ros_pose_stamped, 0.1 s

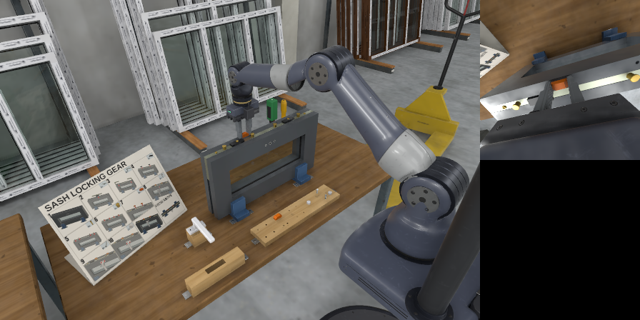R 680 77 1043, 0 0 -100, 1 -100 0, 31. Base. Camera -145 659 1629, 68 -46 -57, -59 -81 -6
pose: {position: {x: 0.6802, y: 0.0775, z: 1.0434}, orientation: {x: 1.000, y: 0.005, z: 0.002, w: 0.001}}
gripper: {position: 0.0306}
base: {forward: 0.0000, left: 0.0000, turn_left: 0.000}

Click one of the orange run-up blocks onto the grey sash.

pose: {position: {x: 0.6803, y: 0.0775, z: 1.0411}, orientation: {x: 1.000, y: 0.006, z: -0.002, w: 0.001}}
gripper: {position: 0.0014}
base: {forward: 0.0002, left: -0.0002, turn_left: 0.000}
